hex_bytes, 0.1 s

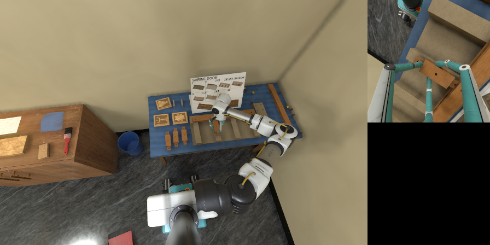R 246 1092 464, 3 97 -23, -11 23 97, 38, tips 0 -24 198, 22 13 199, -23 14 199. Base. Camera 1157, 0 90 43, 100 0 0

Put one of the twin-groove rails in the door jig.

8008437F0800800800DE5800800800800800800800800800800800800
